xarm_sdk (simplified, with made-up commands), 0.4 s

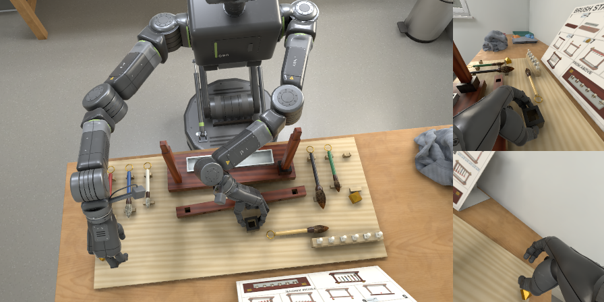R 743 -375 161, 0 0 -100, 100 0 0, 34, tips 15 22 125, 24 71 125, 7 71 125, -10 40 65, -21 39 59. L 688 -17 35, 60 4 -80, 7 -100 0, 35, tips 15 -21 124, 24 -71 126, 6 -71 125, -10 -40 63, -21 -40 56. Base. Camera 919 -103 1090, -41 3 -91, 11 99 -2
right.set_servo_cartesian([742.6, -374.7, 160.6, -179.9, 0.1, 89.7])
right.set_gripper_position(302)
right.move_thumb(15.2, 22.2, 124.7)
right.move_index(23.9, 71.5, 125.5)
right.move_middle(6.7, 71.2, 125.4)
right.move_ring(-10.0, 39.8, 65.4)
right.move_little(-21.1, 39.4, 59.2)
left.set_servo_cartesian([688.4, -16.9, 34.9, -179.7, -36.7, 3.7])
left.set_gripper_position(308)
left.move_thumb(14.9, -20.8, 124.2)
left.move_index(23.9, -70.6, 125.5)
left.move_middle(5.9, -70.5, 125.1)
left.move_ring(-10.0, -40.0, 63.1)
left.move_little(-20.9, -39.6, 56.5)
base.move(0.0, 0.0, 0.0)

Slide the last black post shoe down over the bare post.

right.set_servo_cartesian([742.8, -375.0, 160.5, -179.9, 0.2, 89.7])
right.move_thumb(15.2, 22.3, 124.7)
right.move_middle(6.6, 70.6, 125.4)
right.move_ring(-10.0, 39.8, 65.6)
right.move_little(-21.5, 39.7, 58.6)
left.set_servo_cartesian([681.9, -32.4, 86.8, -177.9, -35.1, -5.3])
left.set_gripper_position(178)
left.move_thumb(15.9, -35.8, 121.3)
left.move_index(22.9, -61.5, 123.7)
left.move_middle(5.9, -62.5, 123.1)
left.move_ring(-10.0, -40.1, 59.7)
left.move_little(-21.1, -40.6, 53.4)
